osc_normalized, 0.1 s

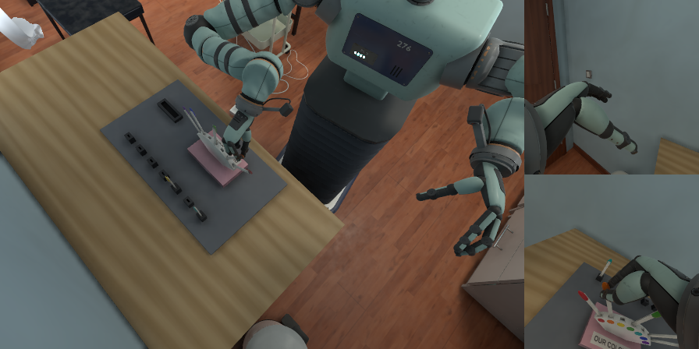R 469 -155 173, 17 27 -95, 95 -30 8, 0, tips 13 31 105, 14 45 106, 5 34 57. L 467 227 393, 72 -43 -54, -66 -67 -35, 81, tips 13 10 103, 18 -89 104, 3 -89 105. Base. Camera 736 29 829, -36 -16 -92, -55 83 8

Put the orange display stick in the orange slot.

[-0.003, -0.015, -0.026, 0.000, 0.000, 0.000, 1.00, 0.000, 0.000, 0.000, 0.000, 0.000, 0.000, 0.000, 0.000, 0.000, 0.000, 0.000, 0.000, 0.000, 0.000, 0.000, -1.00, 0.000, 0.000, 0.000, 0.000, 0.000, 0.000, 0.000, 0.000, 0.000, 0.000, 0.000, 0.000]
